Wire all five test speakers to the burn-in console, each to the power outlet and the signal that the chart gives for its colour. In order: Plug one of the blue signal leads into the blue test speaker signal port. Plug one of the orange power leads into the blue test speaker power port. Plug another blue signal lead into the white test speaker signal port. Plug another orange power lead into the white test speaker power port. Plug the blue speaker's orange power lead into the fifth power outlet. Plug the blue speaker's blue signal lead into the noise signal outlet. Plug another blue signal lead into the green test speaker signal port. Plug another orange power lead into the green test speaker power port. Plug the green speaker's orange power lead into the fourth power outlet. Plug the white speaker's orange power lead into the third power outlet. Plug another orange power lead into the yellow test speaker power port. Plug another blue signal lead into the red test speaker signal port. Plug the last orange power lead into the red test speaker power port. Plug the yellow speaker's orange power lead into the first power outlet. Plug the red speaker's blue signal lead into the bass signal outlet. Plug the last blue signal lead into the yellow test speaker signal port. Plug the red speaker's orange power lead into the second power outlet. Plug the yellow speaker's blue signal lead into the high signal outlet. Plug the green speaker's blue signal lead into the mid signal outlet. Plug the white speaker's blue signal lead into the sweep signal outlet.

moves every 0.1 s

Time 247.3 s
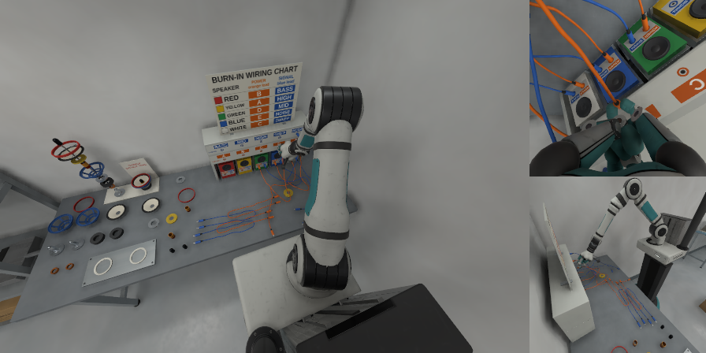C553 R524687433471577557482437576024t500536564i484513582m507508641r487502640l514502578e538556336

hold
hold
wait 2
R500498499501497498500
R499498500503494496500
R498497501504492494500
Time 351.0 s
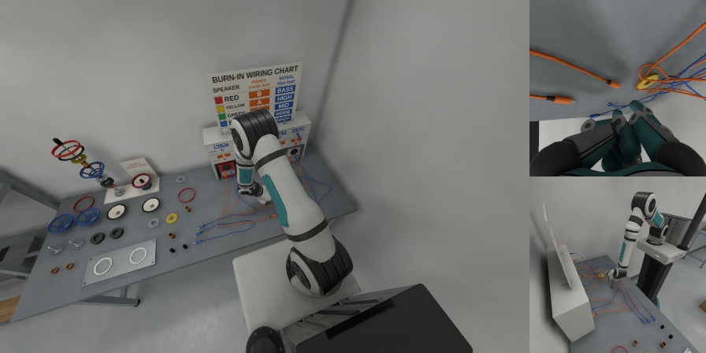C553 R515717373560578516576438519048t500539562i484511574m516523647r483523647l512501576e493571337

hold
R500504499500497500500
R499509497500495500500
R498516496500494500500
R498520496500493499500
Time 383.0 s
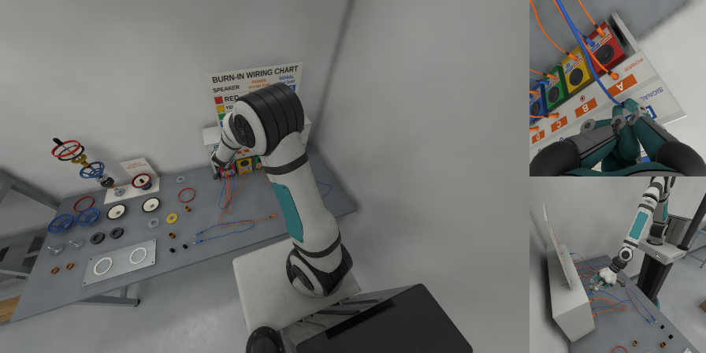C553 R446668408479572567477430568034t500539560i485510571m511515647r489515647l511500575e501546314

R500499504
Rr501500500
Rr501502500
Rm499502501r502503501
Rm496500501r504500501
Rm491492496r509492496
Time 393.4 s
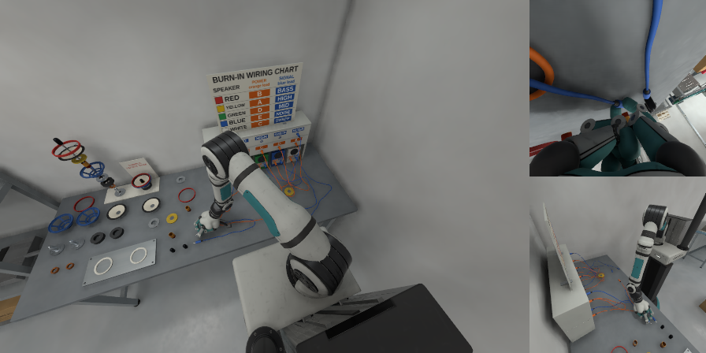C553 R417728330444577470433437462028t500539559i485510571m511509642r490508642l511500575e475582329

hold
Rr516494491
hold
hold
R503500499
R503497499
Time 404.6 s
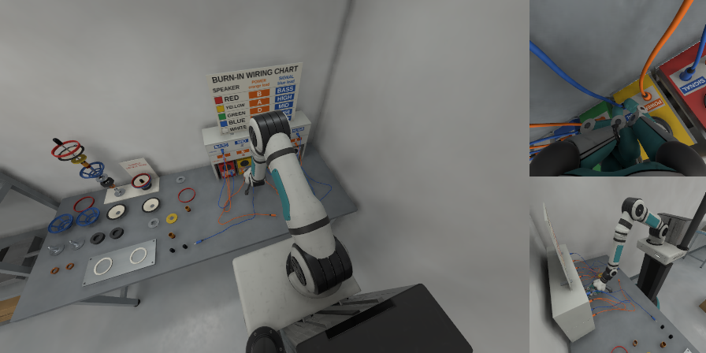C553 R477719418479572566478431569035t500540559i485510570m511515647r489515646l511500574e503578346

hold
Rm492492496r508492497
Rm494498498r506498498
Rm494500498r506500499
hold
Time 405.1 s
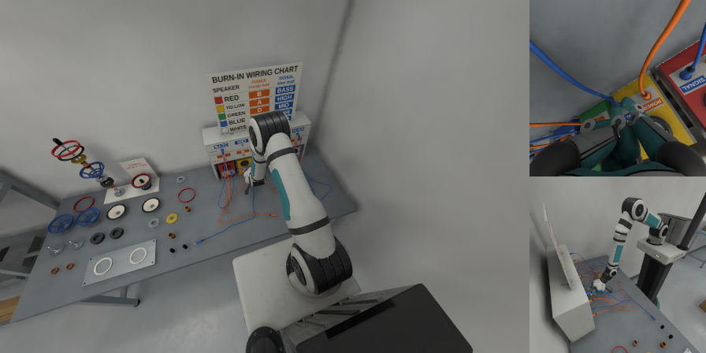C553 R476719418479572566478431569028t500540559i485510571m509510647r491510646l511500574e503578346

hold
hold
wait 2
R500498502
R499497505
R499495507
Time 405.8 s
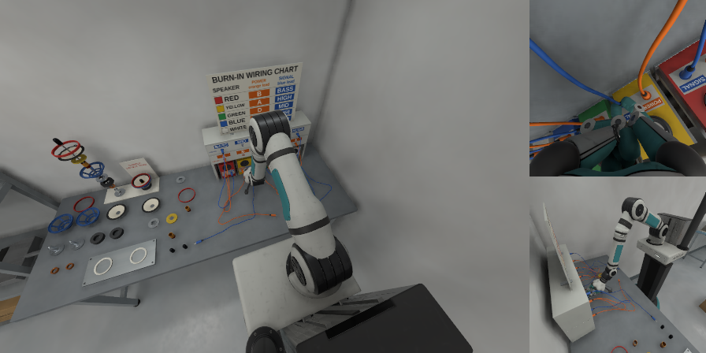C553 R476719419479572566478431569026t500540559i485510571m509508645r491507645l511500574e503578346

R498495509
R497495511m494503500r505504500
R497495511m495506501r504507502
R498495511m496509503r504509503
R498495511m497510503r503511504
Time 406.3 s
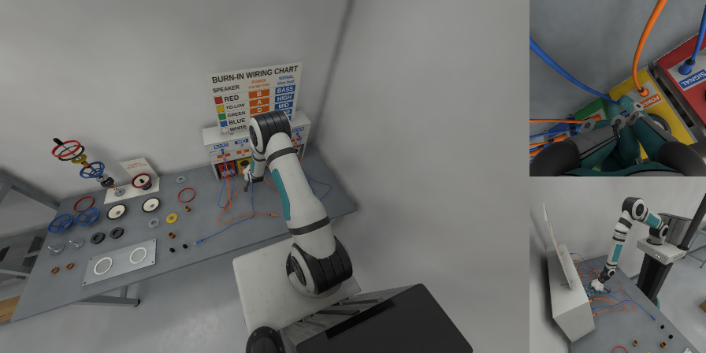C553 R475718422479573565477431569024t500540559i485510570m509503643r491502643l511500574e503577346

R498496509
R498496509
R498497509
hold
R498498508
hold
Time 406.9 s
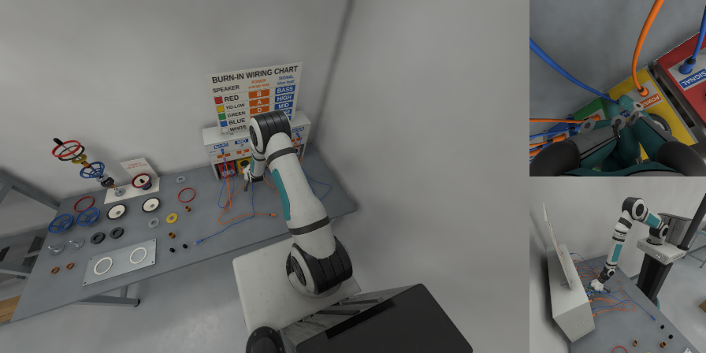C553 R475717423479573565477432569023t500540559i485510570m509502642r491501642l511500574e503578346

hold
R499498506
R500499503
R501500500
R502500497
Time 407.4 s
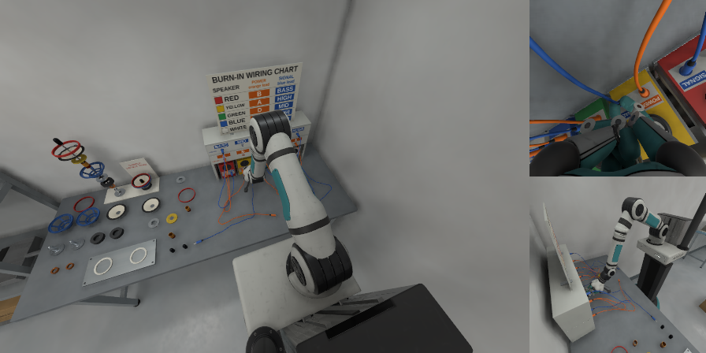C553 R476718421479573565478431569025t500540559i485510571m509506644r491505644l511500574e503577346

R502500496
R502500497t500498522m496505501r504506502
R501499498m495502500r504503500
Rm495500498r505501499
Rm495499498r505499498
R501499500
Rm505507500r495507500
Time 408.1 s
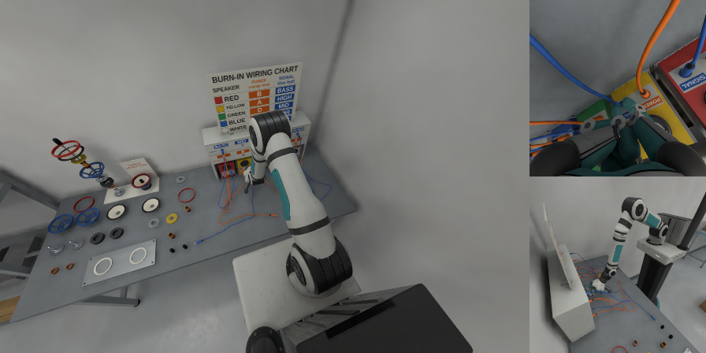C553 R476718420479572566478431569029t500540559i485510570m510511646r491510646l511500574e503577346

hold
hold
Rt500497523m505507499r495507499
Rm505507500r495508500
Rt500497522m503506501r497507500
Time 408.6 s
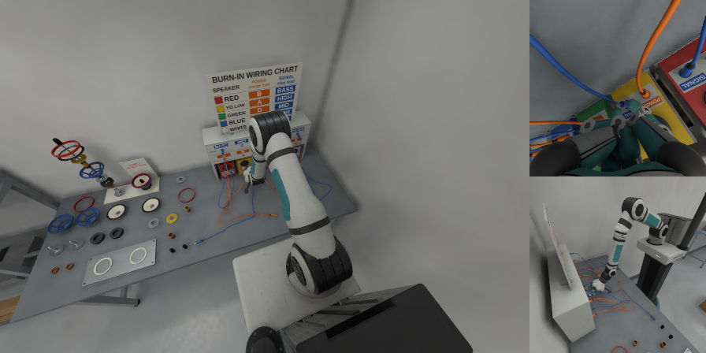C553 R476718420479572566478431569043t500540559i486510570m516520645r484519646l511500574e503577346

hold
hold
Rt500498523
hold
Rt500497523
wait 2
R501498498
R502496496
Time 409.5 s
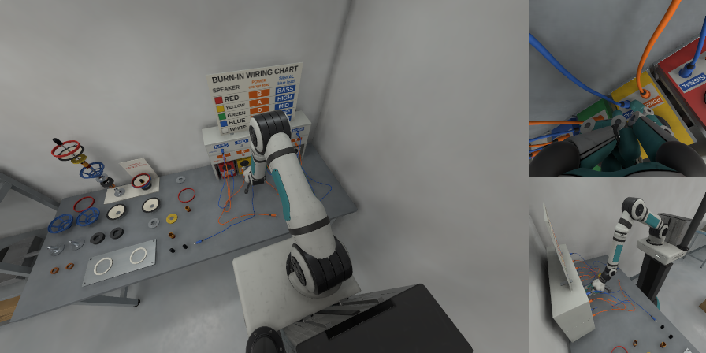C553 R476718419479572566478431569049t500539559i486510570m517523647r483523646l511500574e503577345

R503493493
R505489489
R507483483500501500500
R509480476499503501500
R512481468498508502500
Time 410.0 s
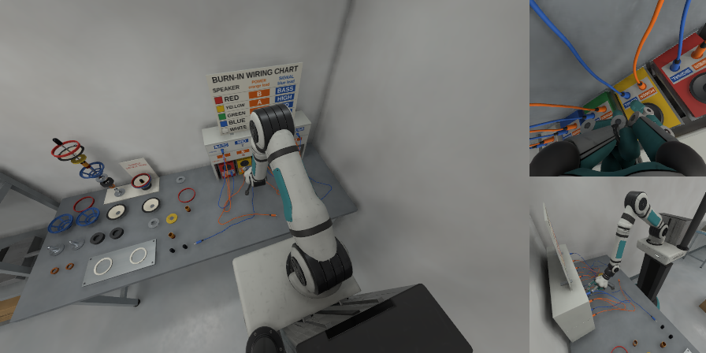C553 R479712412480572566479431569049t500540559i485510570m517523647r483523646l511500574e504569341

R516484461497513502500
R519488455496520503500
R521493452495525503500
R522497451495528502500
R523498450496529501500
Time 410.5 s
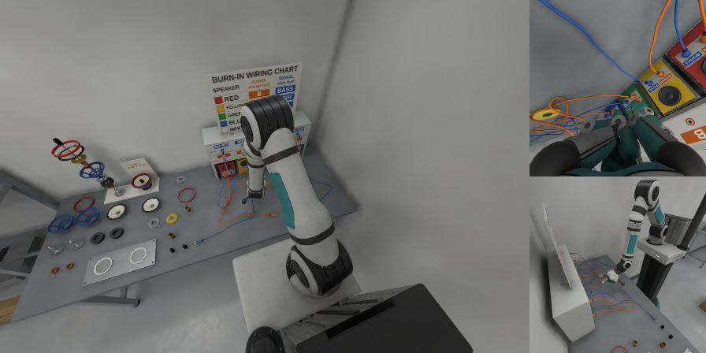C553 R489707389500577564510436576049t500540559i486510570m517523647r483523646l511500574e500559330

R523500450497529500500
R523503452497530499500
R523508454497530498500
R521514456498530498500
R519518461499528497500
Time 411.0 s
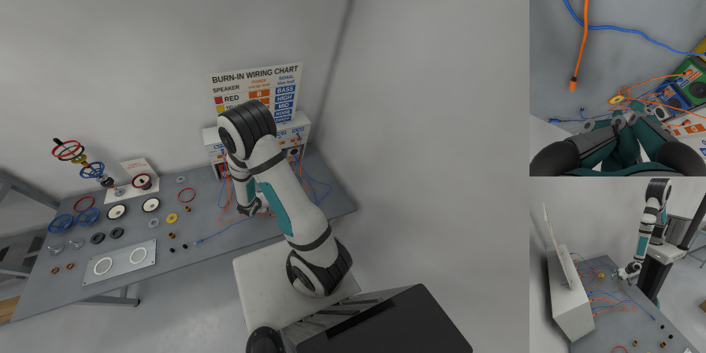C553 R501710364532579552548439563049t500539559i486510570m517523647r483523646l511500574e489559322

R516519468499525496500
R511516477499519497500
R507510485499512498500
R504505493499506499500
hold
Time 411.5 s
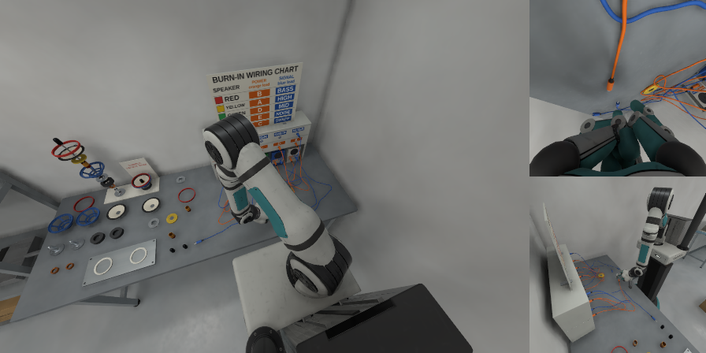C553 R507717352550578539561437548049t500540559i485510570m517523647r483523646l511500574e481566323

hold
R501499500
hold
Rt500498523
R500500500500503500500
R500502501501509500500
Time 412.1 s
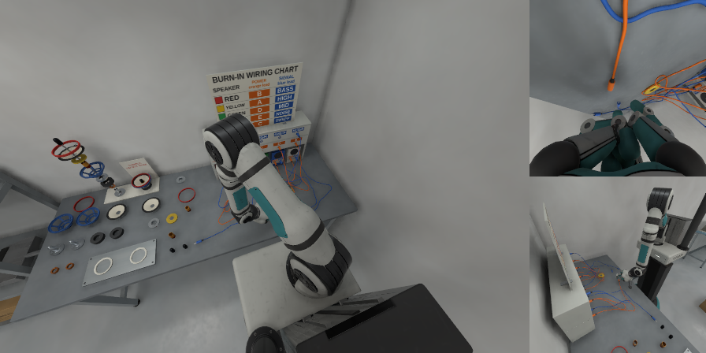C553 R507717353550578538562437547049t500540559i486510570m517523647r483523646l511500574e481566323

R499505503501519500500
R498509504500529500500
R497512504500536500500t500497523
R498514504500537501500
R499516504500532501500
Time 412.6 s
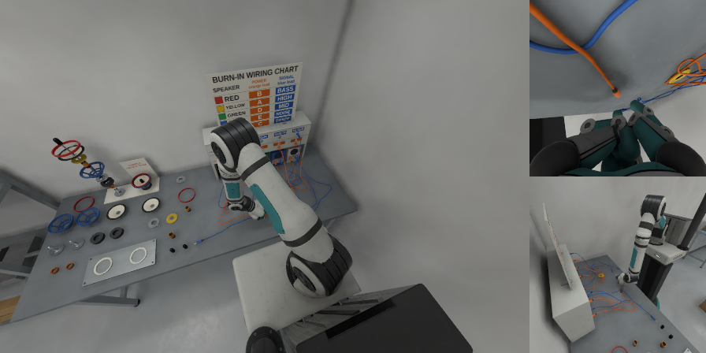C553 R506722354563577508577437509049t500539559i486510570m517523647r483523646l511500574e482574331

R500516502499520501500t500498523
R500513500499510501500
R500508500
R501505499
hold
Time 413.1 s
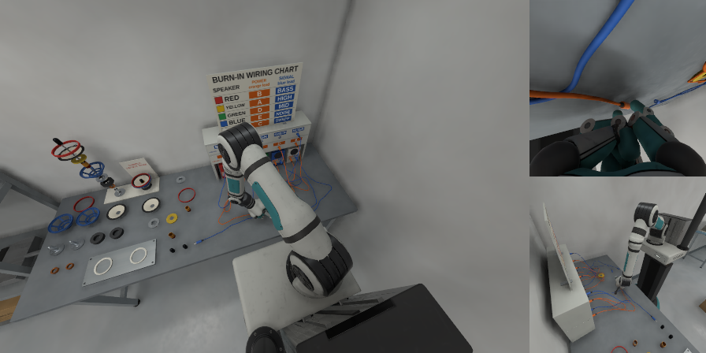C553 R505728354562578495578437494050t500540559i485510570m517523647r483523646l511500574e483581336

hold
R501499500
hold
Rm495493501r505493501
Rm492490497r507490498
Rm492489496r508490497
Rm491487493r509488494
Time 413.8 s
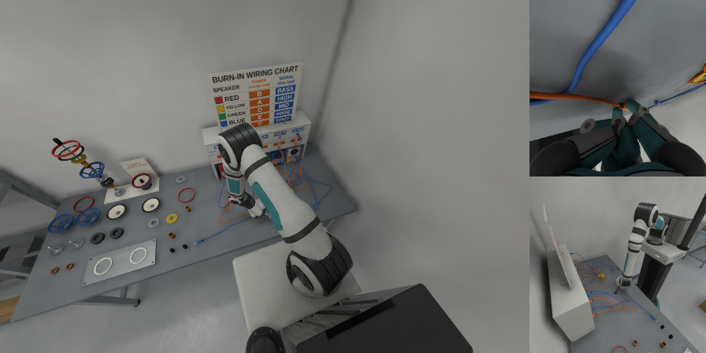C553 R505728354562578495578437494038t500540559i485510570m512517646r488517646l511500574e483581336

Rm491487492r509487492
Rm490487491r510487491
Rm489489491r512488490
Rr513490490
Rr515491490
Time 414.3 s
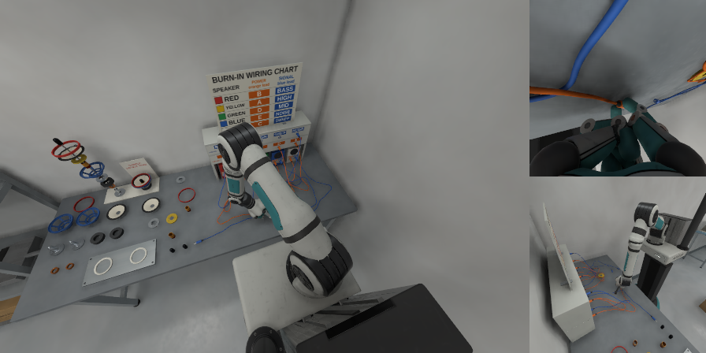C553 R505728354563578495578437494030t500540559i486510570m511510643r490510643l511500574e483581336

Rr516493490
hold
hold
R500499500
R500496500
R501489500500499500500
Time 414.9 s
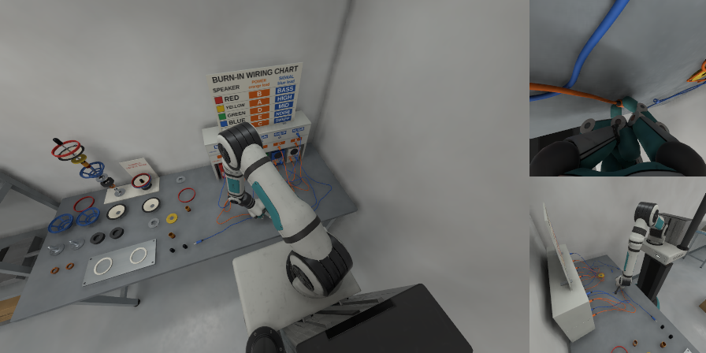C553 R505727354562578495578437494027t500540559i486510570m513506641r492507641l511500574e483580336

R501479500500497500500
R500469501499489501500
R499461503498481502500
R496456508498471502500
R494456513498464503500
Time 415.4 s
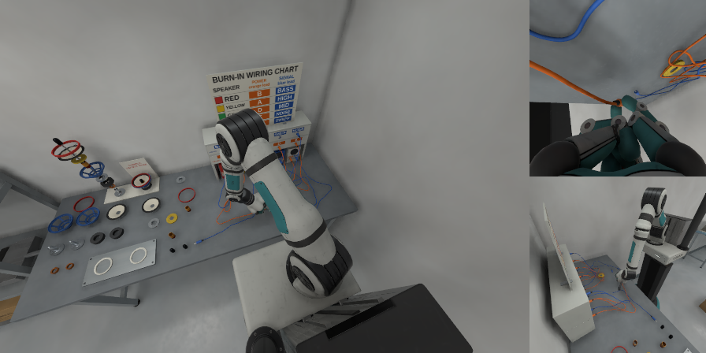C553 R504711357560579510578439517027t500540559i485510570m513504641r492507641l511500574e487564326

R489460519497460502500
R485465525498459501500
R480470531499459500500
R478473534500461499500
R477475536500462498500
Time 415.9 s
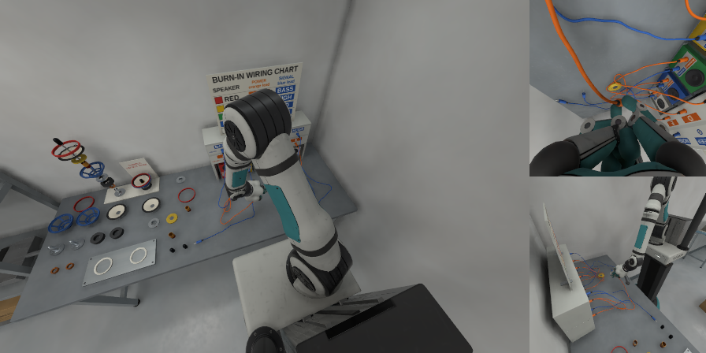C553 R494693372537581545546442567026t500540559i486510570m513504641r492507641l511500574e497548314

R478476538501463496500
R478480540502464494500
R478486541502465493500
R479493543502466491500
R481498545502468490500
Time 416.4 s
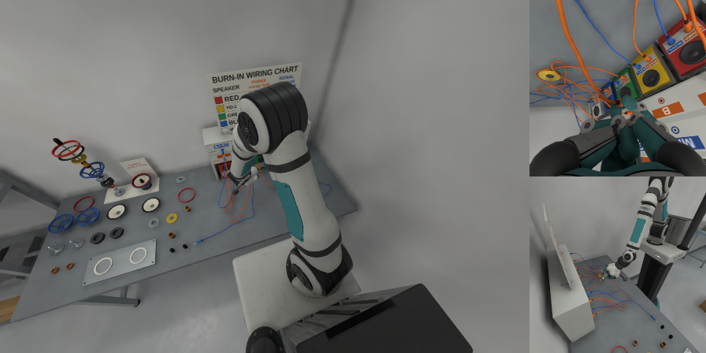C553 R481684394511578562488439578027t500540559i485510570m513504641r492507641l511500574e503546316

R484502543502473491500
R486502540502479493500
R489501533501487495500
R492500525501494498500
R495499516501498500500
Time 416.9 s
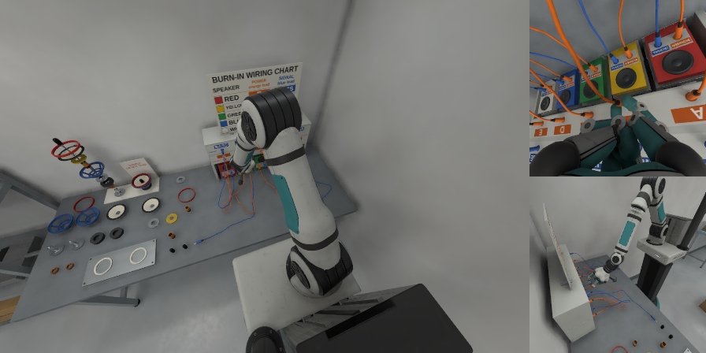C553 R473685413499576565456441568027t500540559i486510570m513504641r492507641l511500574e502552324

R498498509
R500499504
hold
hold
hold
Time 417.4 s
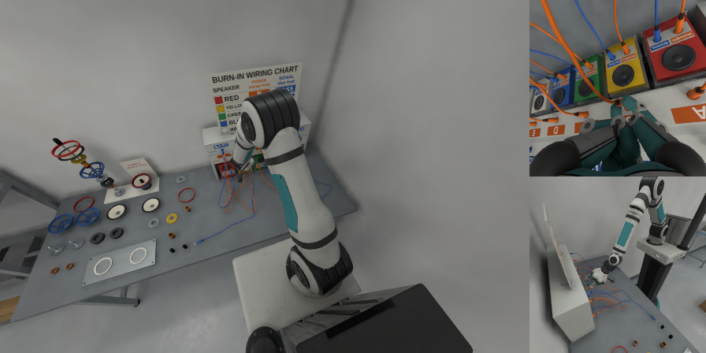C553 R472685416499576565456441567026t500539559i486510570m513504641r492507641l511500574e502554326

R501498500500502502500
R501498501500505504500
R501498502500507506500
R500499502500508508500
R500498502500509508500
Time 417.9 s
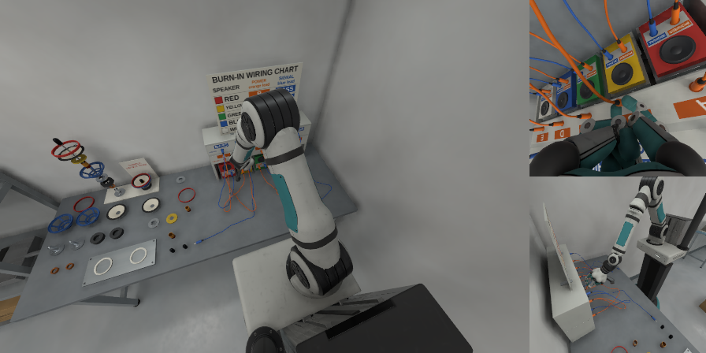C553 R472685417498576566467438571027t500540559i485510570m513504641r492507641l511500574e502554326

R500498503500509507500
R500498504500506505500
R500499504500503503500
R500499504
R499499504
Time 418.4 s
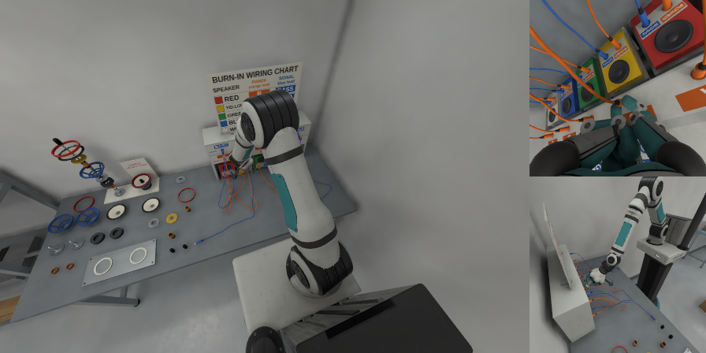C553 R471685419499576566479436574027t500540559i486510570m513504641r492507641l511500574e502554327

R499498505
R499498505
R500498503
R501499502
hold
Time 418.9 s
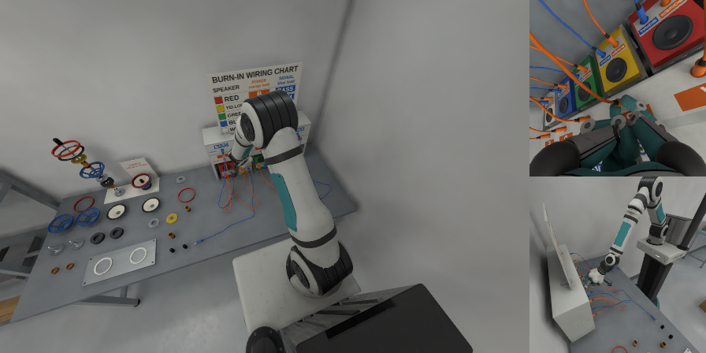C553 R470685421499576565479436574025t500540559i486510570m513502639r492505640l511500574e502555328

R501499501
hold
hold
R500498502
R499498503
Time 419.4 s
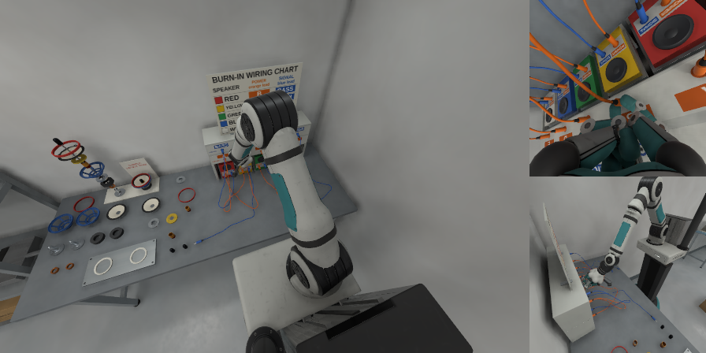C553 R470685422499576565479436574025t500540559i486510570m512501639r492504639l511500574e502555328

R499497504
R499497504
hold
hold
R501499500
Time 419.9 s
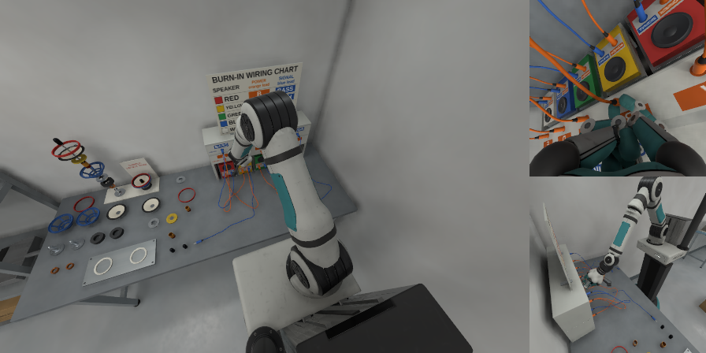C553 R470684422499576565479436574024t500540559i486510570m512499638r491502638l511500574e502556328

R501499497
R501499497
hold
hold
hold
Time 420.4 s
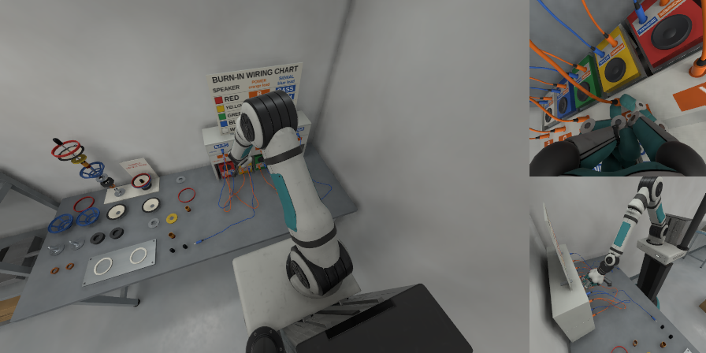C553 R470684421499576566479436574025t500540559i486510570m513500639r492505639l511500574e502555327

Rt500498522m504507500r496506500
Rm502509500r496507500
Rm501509500r496508500
Rm503512503r495510503
Rm500507505r498506505
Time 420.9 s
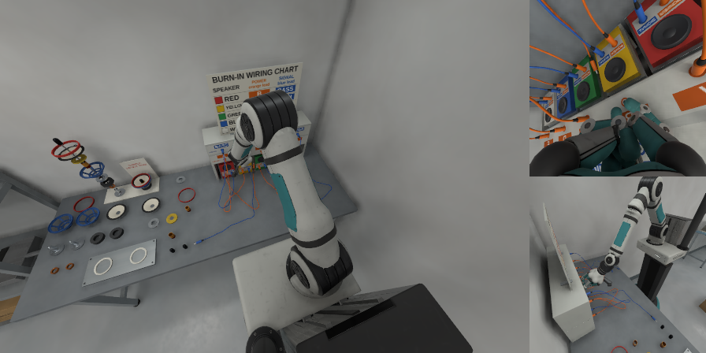C553 R470684421499576566479436574036t500540559i486510570m515512639r488514640l511500574e502555327

Rm496502503r502500503
Rm494498502
Rm495498502r503497502
Rm498500503r501500502
Rt500497523m500502503r500501503
Rm501502502r500501502
